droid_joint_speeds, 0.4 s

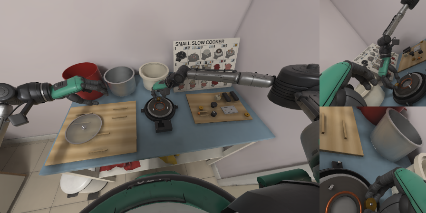R joints 81 43 -97 94 78 -39 2, 521 -77 48, 0 -1 -100, 62 78 -1, 16, tips 14 31 124, 23 61 125, 6 63 125, -10 43 56, -22 42 51. L joints 8 42 5 115 105 -70 -54, 426 175 197, 20 -55 -81, -27 77 -58, 46, tips 15 -16 125, 24 -77 125, 6 -77 125, -10 -40 66, -21 -39 60. Torso joints 313. Base. Head -9 48. Camera 103 -12 512, 61 -10 -79, -16 -99 1

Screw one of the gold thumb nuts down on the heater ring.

[0.00, 0.00, -0.01, 0.00, -0.03, 0.02, 0.03, 0.99, -0.002, -0.002, 0.002, 0.000, 0.000, 0.000, 0.000, 0.000, 0.000, 0.000, 0.000, 0.000, 0.000, 0.000, 0.000, 0.00, 0.00, -0.01, 0.00, 0.00, 0.00, 0.00, 0.52, 0.000, 0.000, 0.000, 0.000, 0.000, 0.000, 0.000, 0.000, 0.000, 0.000, 0.000, 0.000, 0.000, 0.000, 0.000, 0.000, 0.000, 0.000, 0.000, 0.00, 0.00]
